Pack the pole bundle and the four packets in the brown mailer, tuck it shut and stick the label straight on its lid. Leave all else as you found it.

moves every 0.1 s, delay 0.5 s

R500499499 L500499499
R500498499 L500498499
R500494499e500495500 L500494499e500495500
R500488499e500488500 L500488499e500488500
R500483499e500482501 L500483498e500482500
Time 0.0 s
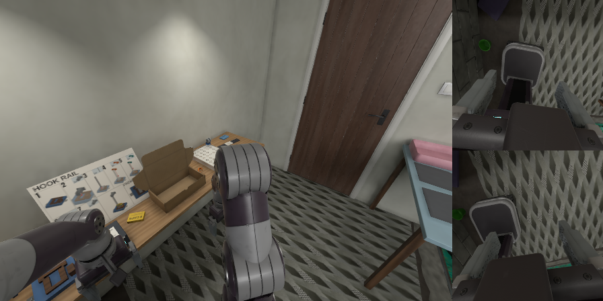C532 R498651354501600500571499570094e506543308 L427632302500600500571500570094e439542242 E455531

R500478498e500479500 L500479498e500479500
R500474498e501477497 L500474499e500477498
R500473499e501477497 L500473499e500477498
R500474499e500477498 L500474498e500477499
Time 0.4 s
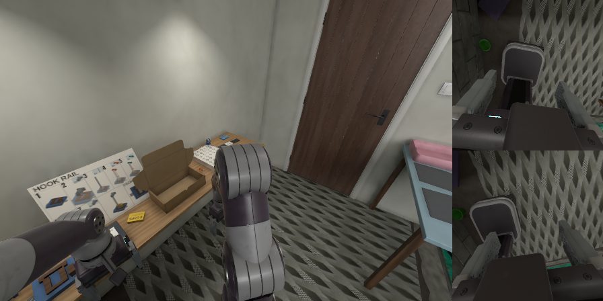C532 R498651354501600500571499570094e506544308 L427632302500600500571500570094e439543241 E455531

R500475499e500477499 L500475499e500477499
R500476499e500477500 L500476499e500477500
R500476499e500477501 L500478499e500478500
R500477499e500477500 L500478499e500478500
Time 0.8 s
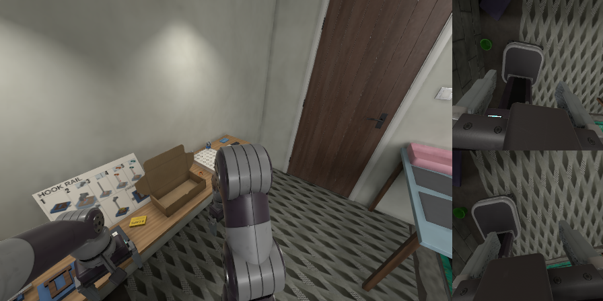C532 R498650354501600500571499570094e507543307 L427631302500600500571500570094e439542241 E455531

R500477499e500477500 L500477499e500478500
R500477499e500478500 L500477498e500478500
R500477499e500478500 L500477499e500478500
R500477499e500478500 L500477499e500478500
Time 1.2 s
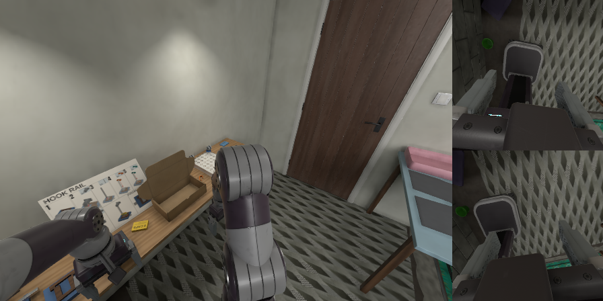C532 R498649354501600500571499570094e507544306 L427631302500600500571500570094e439543241 E455531

R500477499e500477500 L500477499e500478500
R500476498e500477500 L500477498e500478500
R500477498e500477500 L500478499e500478500
R500478499e500478501 L500478499e500479500
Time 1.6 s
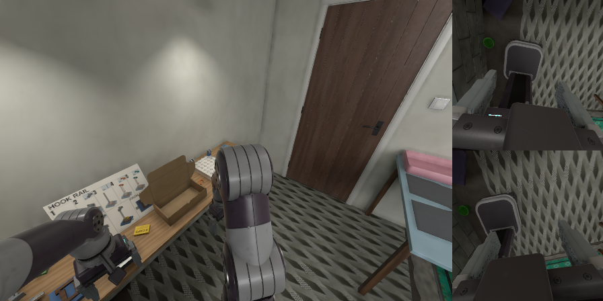C532 R498649354501600500571499570094e507544307 L427631302500600500571500570094e439543241 E455531

R500478499e500479501 L500477499e500478500
R500479499e500478501 L500478498e500478500
R500482498e499479503 L500482498e500479502
R500487498e499484504 L500488499e499484502
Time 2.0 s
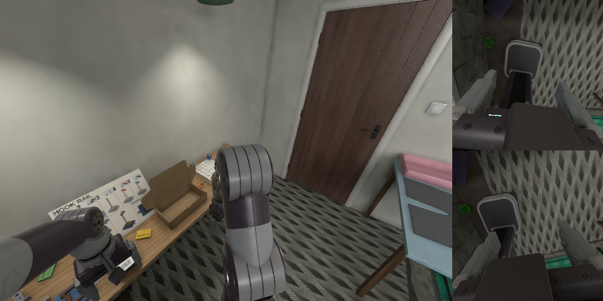C532 R498649354501600500571499570094e507544306 L427631302500600500571500570094e439543241 E455531

R500493499e499491502 L500493499e500492501
hold
hold
hold
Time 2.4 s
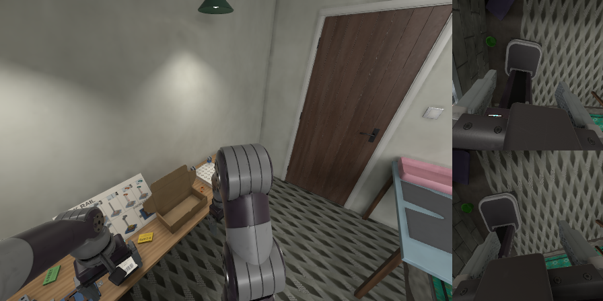C532 R498650354501600500571499570094e506543307 L427632302500600500571500570094e439542241 E455531

hold
E510506
E535522
E569544
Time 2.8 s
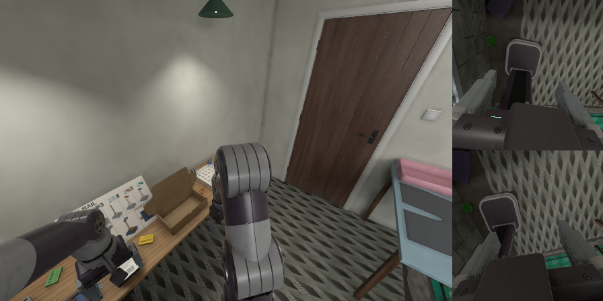C532 R498651354501600500571499570094e506543308 L427632302500600500571500570094e439542242 E455531

E601564
E622577
E626580
E613572
E583553
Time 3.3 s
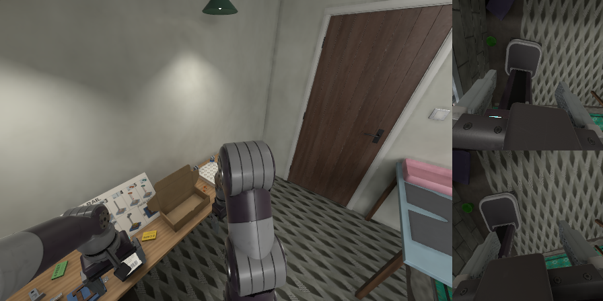C533 R503651355501600500574499568094e510542308 L430632305500600500574500567094e440541244 E457533

hold
hold
hold
hold
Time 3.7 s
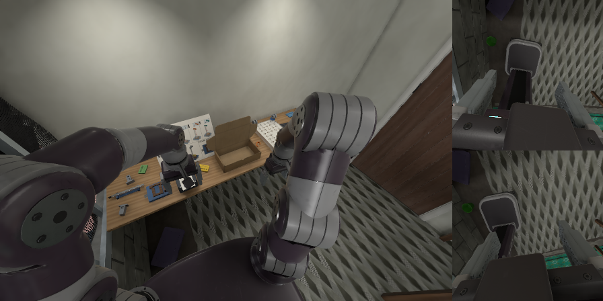C550 R558645343501600500596499528094e543537298 L470626331500600500596500528094e453536272 E483549

hold
hold
hold
L489508501500500500479
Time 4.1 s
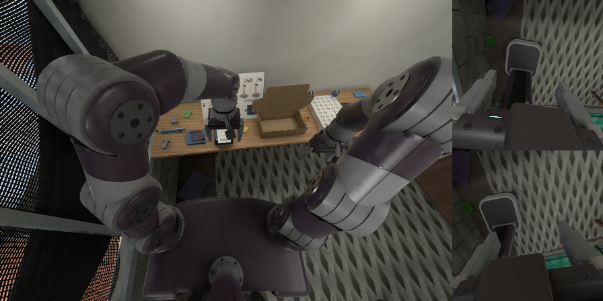C561 R587642325501600499600499500094e560534286 L499623338500600500600500500094e466533287 E500560

L478518503500501500500
L468527505
L461532506500501500500
L458534507500502500500
L458535507
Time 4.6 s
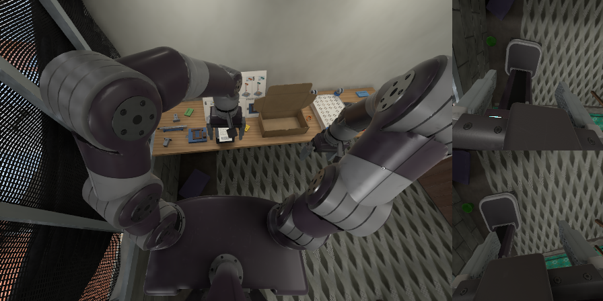C561 R588642325501600499600499499094e560534286 L498624339500600500600500499081e466533287 E500560

L458535507501501500500
R499499499 L458534507501502501500
L457533508501502501500
L456532509
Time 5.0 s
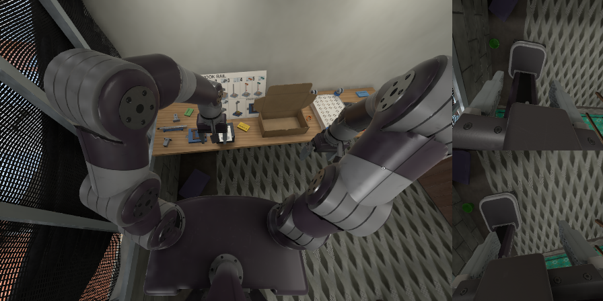C561 R588642325500600499600500499094e561534286 L484637342501600499600499497073e463535293 E500560

L455531509501501501500
L455530510501502501500
L455530510
L455530511501501501500
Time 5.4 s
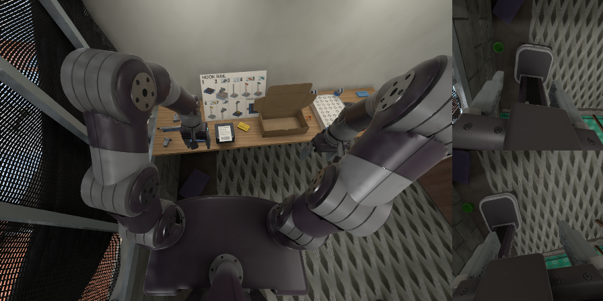C561 R588642325500600499600500499094e561534286 L469650345501600499600499495073e460538300 E500560

L455529511501502501500
L455528511
L455528511501501501500
L456527511501501501500
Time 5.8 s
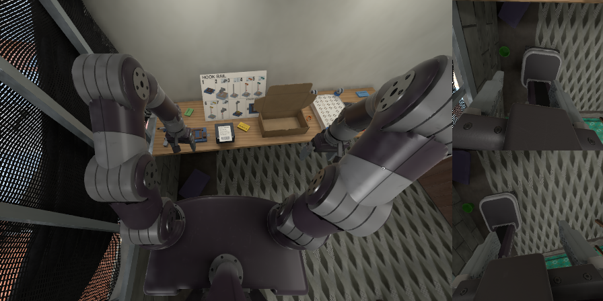C561 R588642325501600499600499499094e561534286 L448666350501600499600499493073e449548314 E500560

L463523509
L473517506501501501500
L486508503
hold
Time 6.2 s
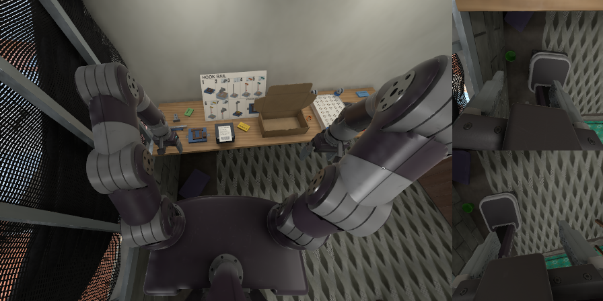C561 R588642325501600499600499499094e561534286 L431677354501600500600499491073e440556321 E500560

L499499499500500501500
hold
hold
hold
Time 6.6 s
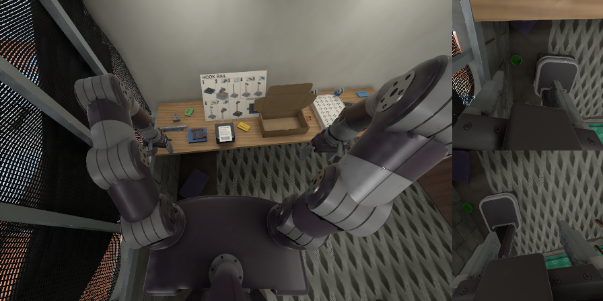C561 R588642325501600499600499499094e561534285 L418686357501600500599499489073e429567326 E500560

hold
R500499499 L501498499
hold
hold
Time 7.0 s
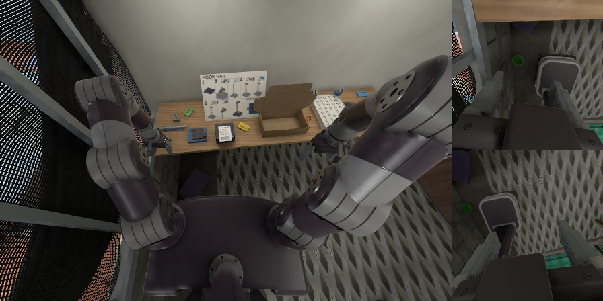C561 R588642325501600499600499499094e561534286 L417686357500600500599500489073e429567326 E500560

hold
B503500499
B510499495
B520498490
B532496484
B542495480
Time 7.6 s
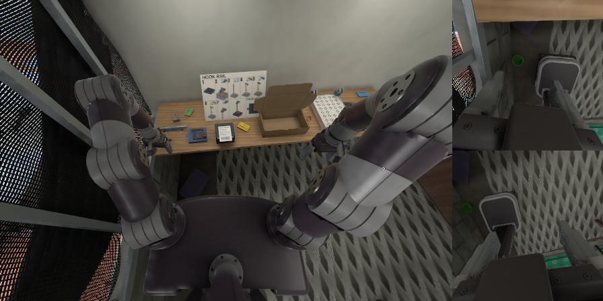C561 R588642325501600499600499499094e561534286 L417686357500600500599500489073e429566326 E500560

B550494476
B556493472
B560492470
B563491469
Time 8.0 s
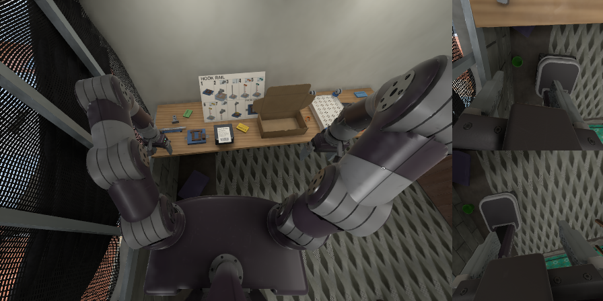C560 R588641326501600500600499499094e561534288 L418685359500600501599500489073e430566328 E500560

B562492470
B560492470
B557493472
B550494475
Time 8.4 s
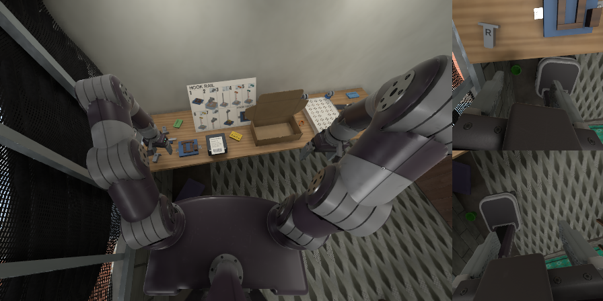C561 R588642325501600499600499499094e561534286 L418686358500600500599500489073e430566326 E500560

B543495479
B534496484
B523497489
B511498494
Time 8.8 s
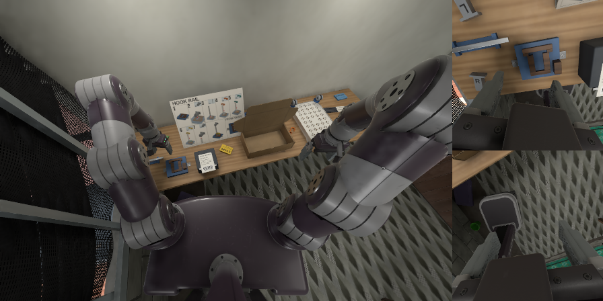C561 R588642324501600499600499499094e561534287 L418686357500600500599500489073e430566329 E500560

hold
hold
L499499498
hold
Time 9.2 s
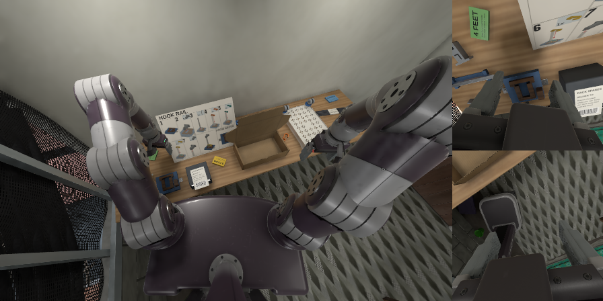C561 R587642324501600499600499499094e561533284 L417686356500600500599500489073e430566325 E500560

hold
hold
hold
hold
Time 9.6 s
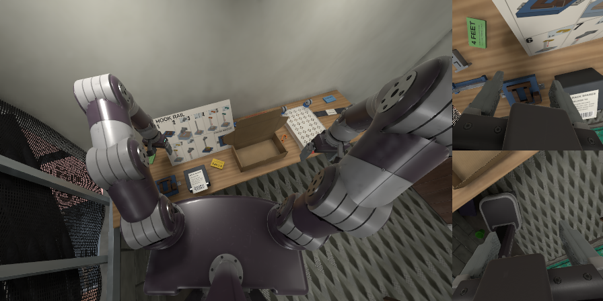C561 R588641324501600500600499499094e561534286 L417685357500600500599500489073e429566327 E500560

R500499498 L489506499
L478513502
L467521503
L459525503
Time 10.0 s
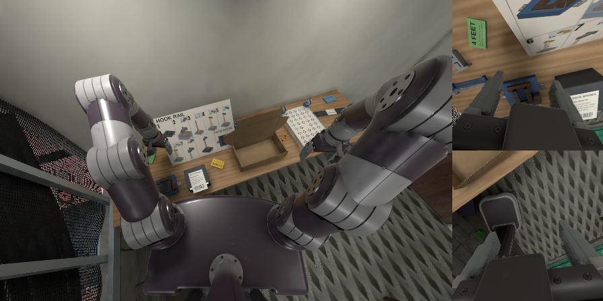C561 R588642325501600499600499499094e561534285 L417686357500600500599500489073e429566326 E500560

L456528504
L456528505
L459530508
L463530511
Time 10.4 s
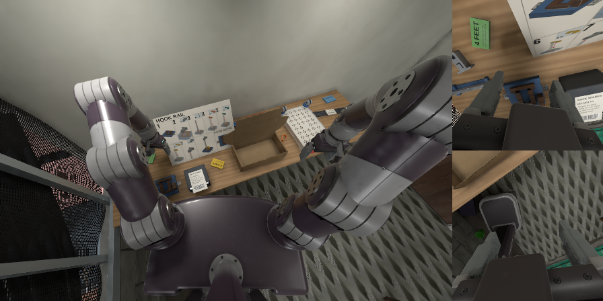C561 R588642325501600499600499499094e561534286 L413688358500600500599500489073e426569327 E500560

L472526511
L481520510
L490510506
hold
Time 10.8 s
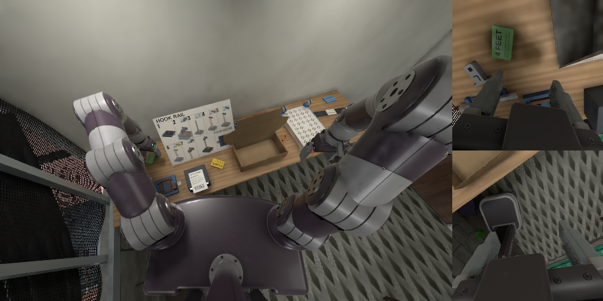C561 R588642325501600499600499499094e561534286 L396700360501600499599499490073e415583328 E500560

hold
L501499499
hold
hold
